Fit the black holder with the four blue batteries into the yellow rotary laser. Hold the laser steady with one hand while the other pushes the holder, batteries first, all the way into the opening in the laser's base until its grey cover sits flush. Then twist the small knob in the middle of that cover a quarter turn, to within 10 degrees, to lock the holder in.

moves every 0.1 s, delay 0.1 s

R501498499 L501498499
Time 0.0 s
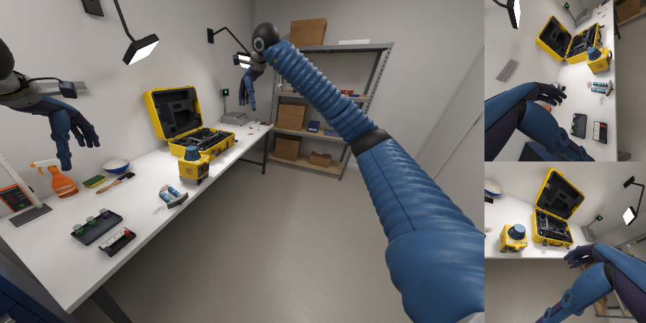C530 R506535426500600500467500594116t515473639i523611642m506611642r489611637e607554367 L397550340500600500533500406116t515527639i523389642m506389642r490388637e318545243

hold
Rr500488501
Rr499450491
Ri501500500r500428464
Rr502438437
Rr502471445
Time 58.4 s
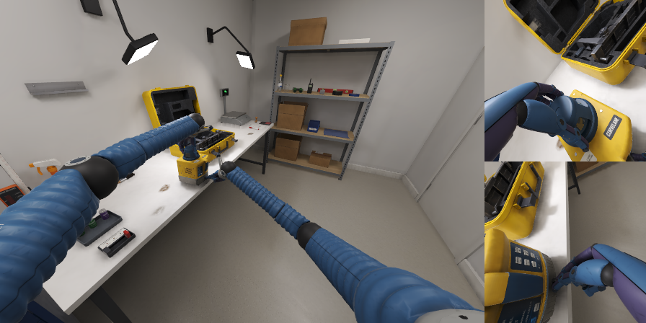C530 R447651456412543520545563564000t514533644i517549642m506537578r491535558e570643347 L425612464499600501579501439084t515502645i523402643m506403643r490410637e405563329

R496497499491505501500
hold
R496498499499501500500
R496498499
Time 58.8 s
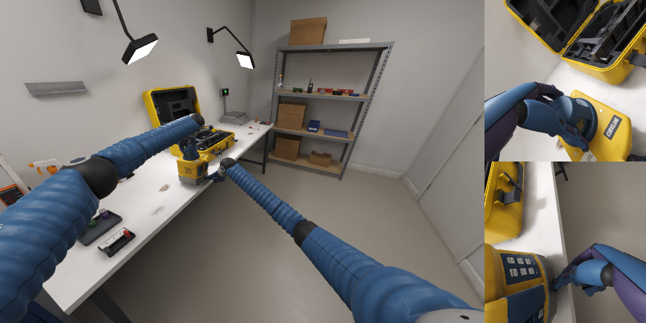C530 R448651456412543520547572552000t515533644i514549642m506537578r491535558e567642347 L426612464499600501579501439084t515502645i523402643m506403643r490410637e405563329

hold
R496498499499501500500
R496498499496503501500
R495498499492506502500
R495498499488508504500
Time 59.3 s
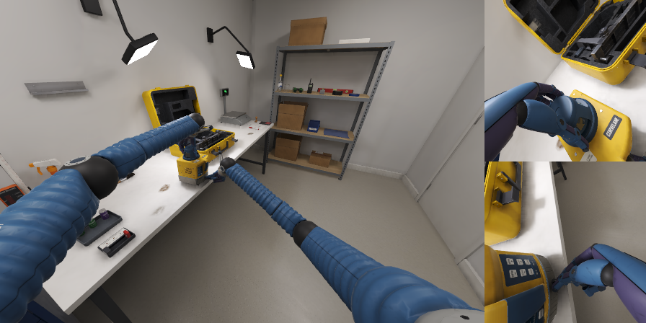C530 R448651456412543520547573550000t515533644i514549642m506537578r491535558e566642347 L426612464499600501579501439084t515502645i523402643m506403643r490410637e404563329

R495498498486510505500
R495499498485511506500
R496499499484511507500
R496499499484511507500
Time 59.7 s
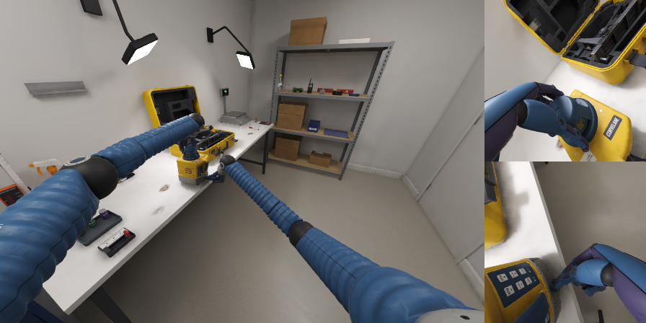C530 R448651456412541524547584529000t515534644i514550643m506537577r491535558e561642347 L425612464499600501579501439084t515502645i523402643m506403643r490410637e404563329

R495498498484511507500
R496498499484510508500e484498501
R496499499484510508500e485497501
R495498499484509508500e483497501
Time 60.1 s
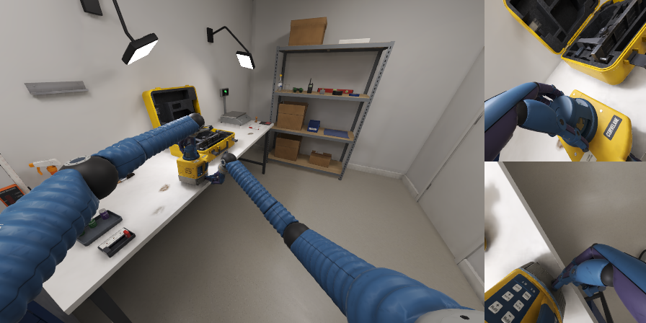C530 R448651456411537528539592503000t515534644i514550643m506537577r491535558e557643346 L425612464499600501579501438084t515502645i523402643m506403643r490410637e404563329

R495498499483509508500e482498501
R495498499483508507500
R496498499482508507500 Lt499477503m501516499r499502499
R496498499482507507500
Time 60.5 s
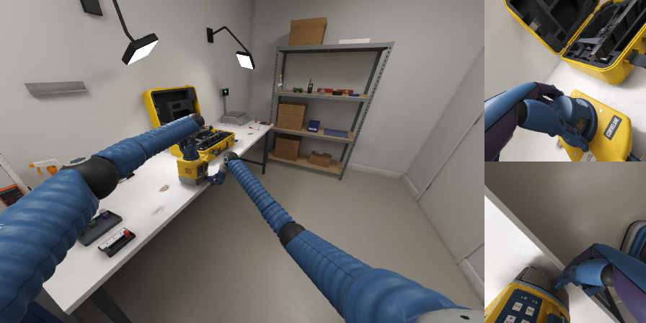C530 R448651456411534530528593477000t515534644i514550643m506537577r491535558e552644346 L426612464499600501579501438084t515502645i523402643m506402643r490410637e404563329

R496498499483507507500
R495497499485506506500
R496497499488504505500
R499498498493502503500
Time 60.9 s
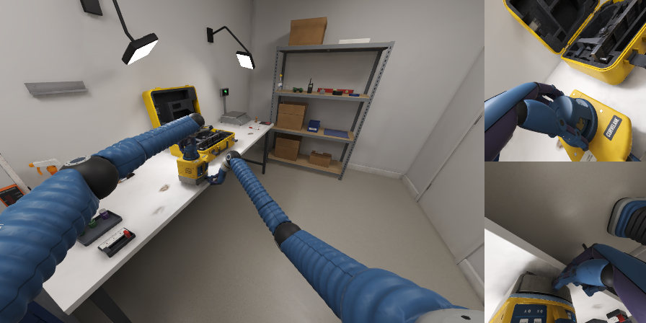C530 R448651456411533531516587454000t514534644i514550643m506537577r491535558e547643346 L426612464499600501579501439083t515501646i523403643m506403643r488410637e405563329

R503497497
hold
Lr501501500
Rt506515499i503485493m500500496
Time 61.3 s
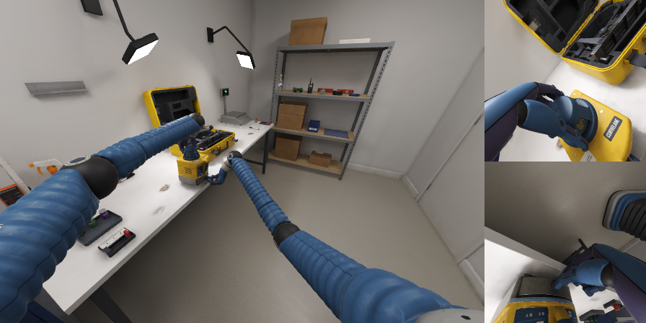C530 R449651455411533531513585448000t514534644i514549642m506537577r491535558e547643346 L426612464499600501579501438083t515501646i523403643m506403643r488411636e405563329

Rt505509500i502490496
Rt504508500i502493497r500499502
Rt501504500i500496499m500500498r500500501
Rt499500500i499500500m500500501r500500499
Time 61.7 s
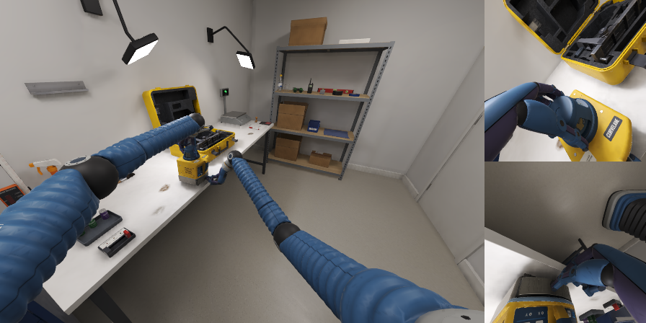C530 R449651455411533531513585448000t516533644i515548642m506537576r491535558e547643346 L426612464499600501579501438083t515501646i523403643m506403643r489410637e405563329

Rr500501499
Rt500499500i500501500r500500499
R499499499t500499500
Rt499498500i500501499
Rt499494500i500505499r500500501
Ri500507500m500499501r500498506
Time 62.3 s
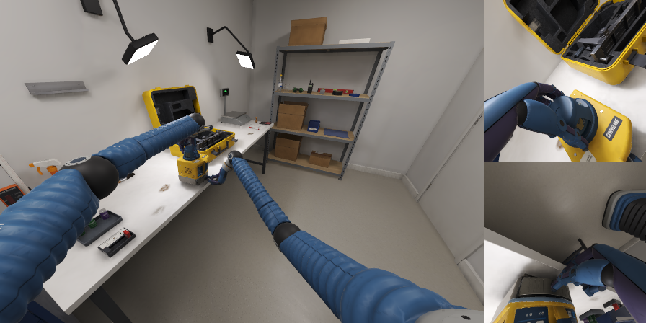C530 R449651455411533531513585448000t516532644i515550642m506537578r491535558e547643346 L426612464499600501579501438083t515501646i523403643m506403643r489410637e405563329

Rt498494500i500507501r500498506
Rt498497500i499503501m500499501r500498507
R501497498i500500501m500499501r500498506
R504497497498501501500i500499500m500499502r500498506
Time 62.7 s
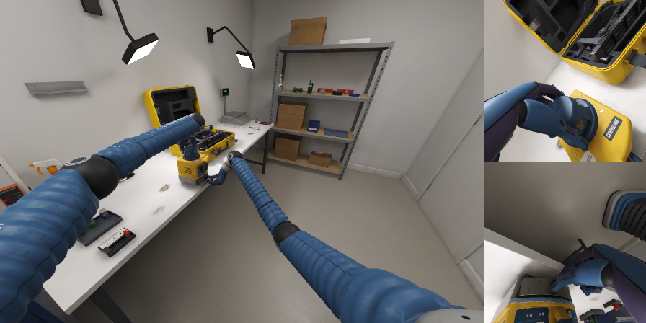C530 R449651455411533531513584448003t516528644i515556642m506536579r491533564e547643346 L426612464499600501579501438083t515501646i523403643m506403643r489410637e405563329

R509495496497501500500t499500499
R513491494497501499500
R517485493500499495500
R519479493503497489500t499498499m500500501
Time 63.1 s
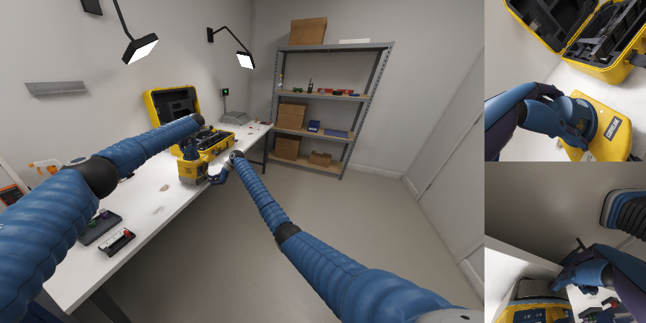C530 R452650454411534531512583445001t516529644i515556642m506535580r491531570e549644346 L426612464499600501579501438083t515501646i523403643m506403643r489410637e405563329

R517477494505496487500
R513480494505496488500 Lt501478502r500501501
R507487495503497492500
Rm500500501
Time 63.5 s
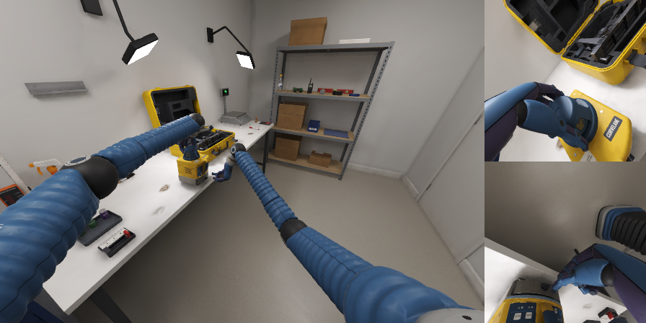C530 R460643452416546529528582451000t516530644i515556642m506535580r491531570e555640349 L426612464499600501579501438083t515501646i523403643m506403643r489410637e405563329

R500497499
R500498499
hold
R500497498501500500500t499496499i500501500 Lt500483502i498520499m500511499
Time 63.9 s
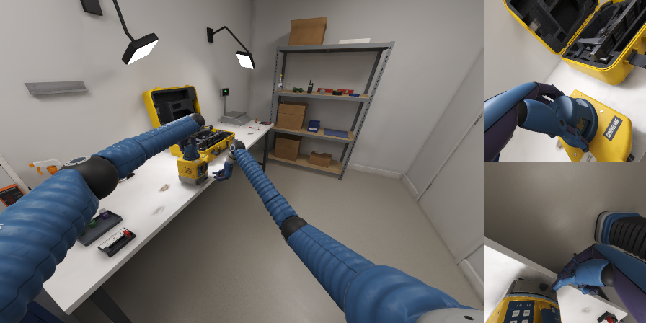C530 R460642451417548528531582452000t516530644i515556642m506535580r491531570e555639350 L426612464499600501579501438084t515502645i523403643m506403643r489410637e405563329

R503493497502499499500t499492499i500504500 Lt500494501i499507500m500504500
R507489496503498497500t499489499i500507500 Lt500500501i500499500m500499500r500499500
R512482494506496496500t499486499i500510500m500500501 Lt500501501
R517475492508494495500t499484498i500511500e518492506 Lt500501498r500499500
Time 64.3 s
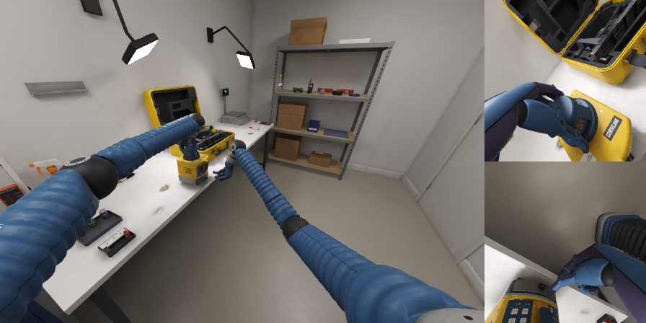C530 R462640451417549529533583454005t517527644i516560642m506535581r491531570e557639350 L426612464499600501579501438087t515503645i523401643m506401643r489410637e405563329

R520472491509494494500t499484498i500511500m500500501e522490507 L501499498i500500501m500500501r500499500
R520472491508494494500t499483497i500511500 Lt500504498i500498500m500498500r500497500
R515478492506495495500t498485497i499509500 Lt500510499i500495500m500495500r500491500
R509484495504497496500 Lt501511498i499494499m500495499r501487500
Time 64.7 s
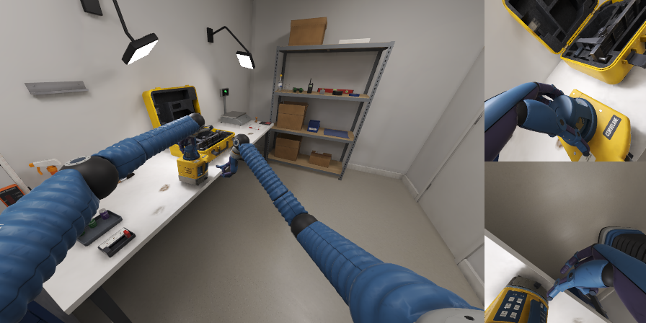C530 R470630448419552528543584467024t517515644i516574642m506534582r491531570e565636352 L426612464500600501579500438093t515507643i524399643m506399643r489407637e405563329

R504491497503498498500t499492498i500502500 Lt500511497r501490500
L499497498i499500500m500500499r500496500
Rm500500499 L499493497i500502500m500502500
Rt499495499 L499488498t500501500i500503500m500503500r500501500
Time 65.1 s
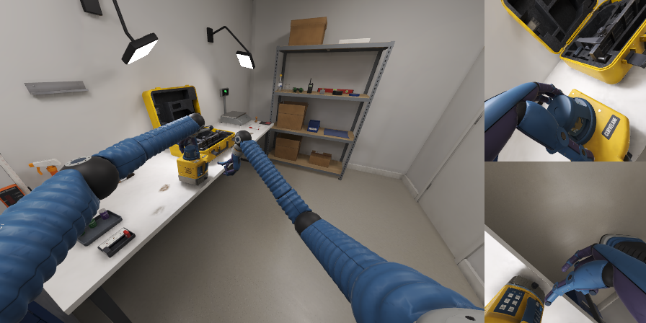C530 R473627447420553528547584472033t517508644i515579642m506535582r491531570e568635352 L426612464500600500579500438110t515519641i523393642m506394642r490395637e405563329

Rt498496499m501500499 L499481498t500501500i500503500
L500474498m500501500
L500468495
Rm500500499 L500465492e502483499
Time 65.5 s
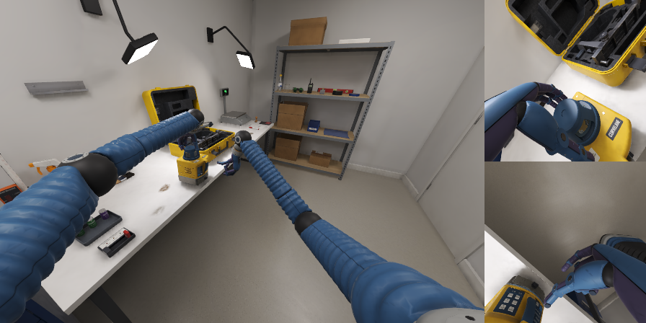C530 R473626446420553528547584472036t516506644i515579642m507534581r491531570e568635352 L426606463500600500579500438108t515520641i523397642m506397642r490396637e405560329

L499465484
L500466477
L501471472
L501475472
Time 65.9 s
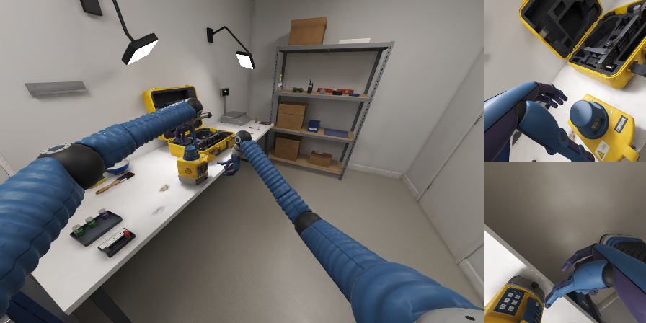C530 R472627446420553527546584472036t516506644i515579642m506534581r491531570e568635352 L426592458500600501579500438108t515520641i523397642m506397642r490396637e398553327

L500483477
L501488484
L501494491
L500496496
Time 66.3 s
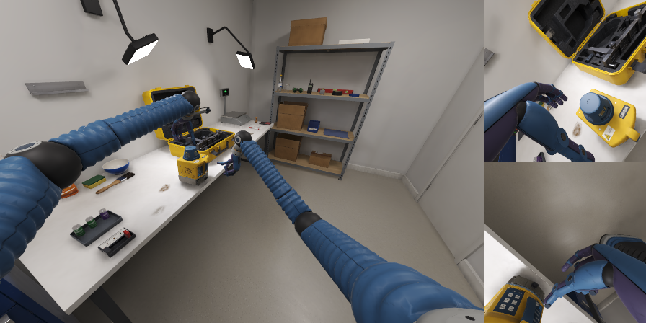C530 R473627447420553527547584472036t516506644i515579642m506534581r491531570e569635353 L427585449500600501579500438108t515520641i523397642m506397642r490396637e390551324

hold
L499498498
hold
hold
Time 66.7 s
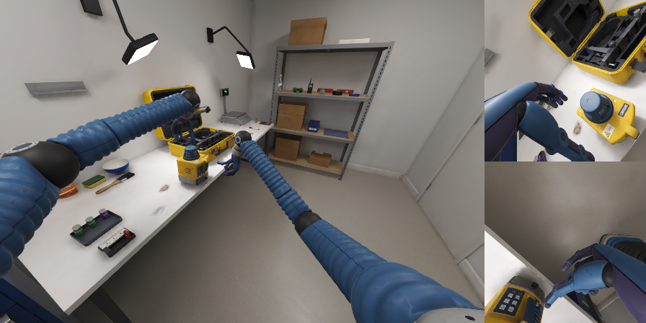C530 R473627447420553527546584472036t516506644i515579642m506534581r491531570e568635352 L427585449500600500579500438108t515520641i523397642m506397642r490396637e389551323

hold
hold
hold
hold
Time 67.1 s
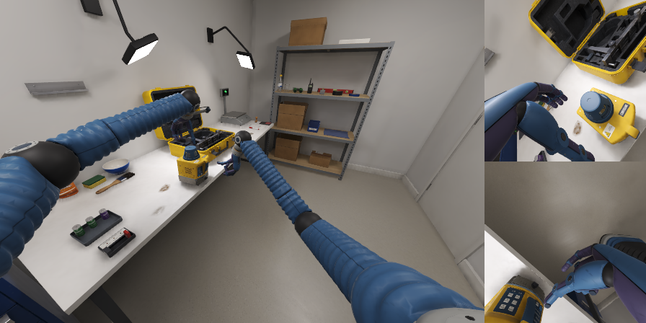C530 R473627447420553527547584472036t516506644i515579642m506534581r491531570e568635352 L427585449500600500579500438108t515520641i523397642m506397642r490396637e389551323

done
